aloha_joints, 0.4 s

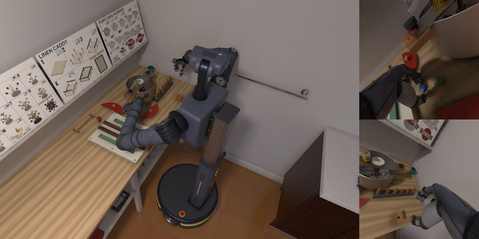R joints 113 79 -96 140 69 -95 85, 410 -315 1123, 0 1 -100, 89 -46 0, 45, tips 15 17 124, 24 77 125, 6 77 125, -10 40 66, -21 39 59. L joints 48 20 -67 96 17 -84 68, 559 44 871, 0 0 -100, -100 -7 0, 35, tips 15 -22 124, 24 -72 125, 6 -71 125, -10 -40 66, -21 -39 60. Torso joints 743. Base. Camera -334 761 2090, 36 -56 -75, -79 -60 7
[0.831, 0.357, -1.172, 1.680, 0.295, -1.472, 1.191, 0.36, 0.015, -0.022, 0.124, 0.024, -0.072, 0.125, 0.006, -0.071, 0.125, -0.010, -0.040, 0.066, -0.021, -0.039, 0.060, 1.966, 1.371, -1.669, 2.442, 1.197, -1.660, 1.492, 0.47, 0.015, 0.017, 0.124, 0.024, 0.077, 0.125, 0.006, 0.077, 0.125, -0.010, 0.040, 0.066, -0.021, 0.039, 0.059, 0.743, 0.000, 0.000, 0.000]

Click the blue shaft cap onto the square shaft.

[0.823, 0.358, -1.175, 1.675, 0.286, -1.461, 1.195, 0.27, 0.015, -0.028, 0.124, 0.024, -0.068, 0.125, 0.006, -0.068, 0.125, -0.010, -0.040, 0.066, -0.021, -0.039, 0.059, 1.965, 1.371, -1.669, 2.442, 1.198, -1.660, 1.492, 0.47, 0.015, 0.017, 0.124, 0.024, 0.076, 0.125, 0.006, 0.076, 0.125, -0.010, 0.040, 0.066, -0.021, 0.039, 0.059, 0.743, 0.000, 0.000, 0.000]
